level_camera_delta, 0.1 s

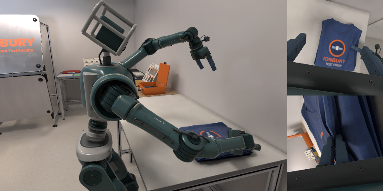R 435 508 850, 8 52 85, -6 86 -51, 5. L 354 141 1026, 52 85 9, 26 -6 -96, 110. Base. Camera 581, 0 28 96, 100 1 0

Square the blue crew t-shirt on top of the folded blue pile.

R500502499500500500501 L500500500 B500500500
